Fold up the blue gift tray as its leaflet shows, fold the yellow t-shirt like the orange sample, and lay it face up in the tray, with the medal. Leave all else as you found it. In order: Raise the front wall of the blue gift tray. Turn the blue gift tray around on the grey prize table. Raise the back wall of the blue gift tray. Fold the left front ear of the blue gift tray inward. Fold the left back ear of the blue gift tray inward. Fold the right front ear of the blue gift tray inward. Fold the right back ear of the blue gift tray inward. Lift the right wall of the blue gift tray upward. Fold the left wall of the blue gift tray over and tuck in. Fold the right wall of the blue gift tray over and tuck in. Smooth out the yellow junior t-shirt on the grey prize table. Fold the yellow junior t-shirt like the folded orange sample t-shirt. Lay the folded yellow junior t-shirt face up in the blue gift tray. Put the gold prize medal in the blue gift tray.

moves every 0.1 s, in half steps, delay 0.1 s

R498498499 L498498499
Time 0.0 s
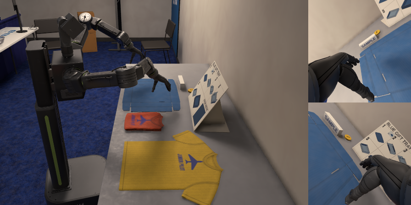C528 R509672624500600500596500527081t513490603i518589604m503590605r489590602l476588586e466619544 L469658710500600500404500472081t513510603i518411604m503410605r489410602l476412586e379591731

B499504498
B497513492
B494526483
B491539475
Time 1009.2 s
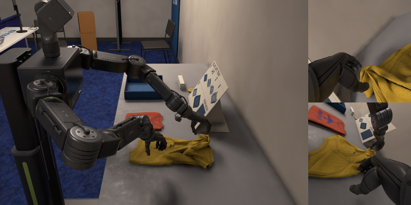C528 R498675477500600499569501572044t513511605i517567605m503568606r490568603l477569591e449610396 L555681522522597498403522509044t513489604i518432605m503432605r489431602l477430592e474616577

R476506506500540500500 L419494519501502511500
R476506506498540499500 L415498521501502511500e486486551
R479504506500540497500 L414498519501502511500e485484550
R482504506500538497500 L414498519501502511500e483484548
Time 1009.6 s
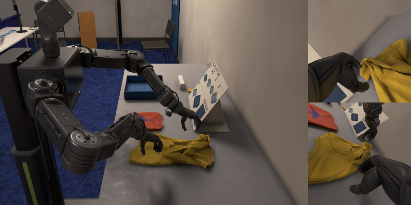C528 R494676478499600499584501554044t513511605i517567605m503568606r490568603l477569591e448614396 L542679525516599498402516509044t513489604i518432605m503432605r489431602l477430592e471613588

R484504507501538498500 L414500519501502511500
R484504507500538500500e519516521 L415500518501502511500
R484504507500538500500 L415500518501502511500
R484504507500538500500 L415500518501502511500
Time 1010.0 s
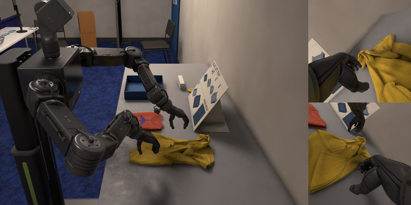C528 R491677479500600500594500533044t513511605i517567605m503568606r490568603l477569591e450618399 L527679528511599499401511510044t513489604i518432605m503432605r489431602l477430592e468611596

R485504506498538499500e527512527 L414500519501502511500
R484506507500538500500e537494533 L414500519501502511500
R484506510500538500500e563444550 L414500519501502511500
R485504508500536500500e575404560 L419500516501502511500
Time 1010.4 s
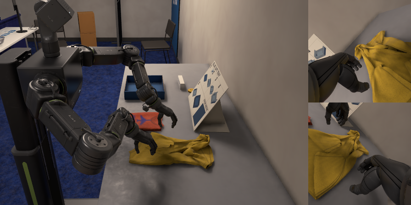C528 R489678480500600500599500510044t513511605i517567605m503568606r490568603l477569591e454620403 L513679531505600499401505511044t513489604i518432605m503432605r489431602l477430592e464611603

R492500501497526500500e559414551 L441500511
hold
hold
L496498499
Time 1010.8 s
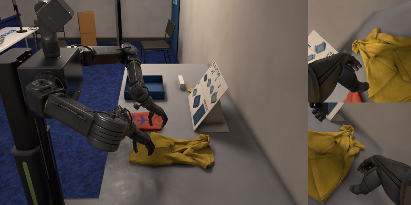C528 R487679481500600500600500494044t513511605i517567605m503568606r490568603l477569591e464607411 L502679534500600499401501512044t513489604i518432605m503432605r489431602l477430592e461611607

hold
hold
hold
R488518511500502500500e518494528 L495518506500506500500
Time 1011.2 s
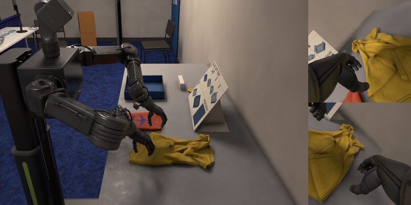C528 R487678480500600499600500493044t513511605i517567605m503568606r490568603l477569591e464607411 L502679533500600499401500512044t513489604i518432605m503432605r489431602l477430592e461611607

R479536522500506500500e536488553 L490536512500512500500
R474550528500508500500e547484575 L486550517500516500500
R473552529501510498500e546488585 L485552518500516500500
R471552528501510498500e542492587 L484552516500516500500
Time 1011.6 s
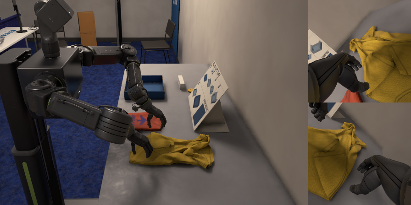C528 R484684483500600499600500491044t513511605i517567605m503568606r490568603l477569591e469605418 L501684535500600500401500517044t513489604i518432605m503432605r489431602l477430592e460613609

R470552527500510500500e538496592 L484552516501518498500
R473550527500510500500e531504594 L486550517501518498500
R473548527500510500500e525508591 L486550517500516500500
R482534519e514510564 L488534511500512500500
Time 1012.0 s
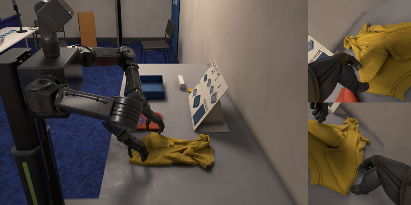C528 R480693488500600500599500484044t513511605i517567605m503568606r490568603l477569591e476605434 L499693538500600500404500527044t513489604i518432605m503432605r489431602l477430592e457616611

R490516509e507502532
hold
hold
L498500499
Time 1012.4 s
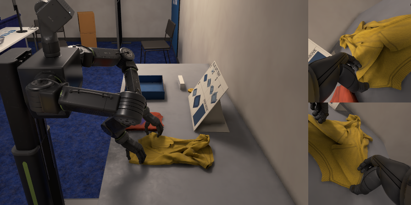C528 R478697491500600500598500482044t513511605i517567605m503568606r490568603l477569591e478605442 L497697539500600500405500532044t513489604i518432605m503432605r489431602l477430592e456618612

hold
hold
R498500499 L500500497
hold
hold
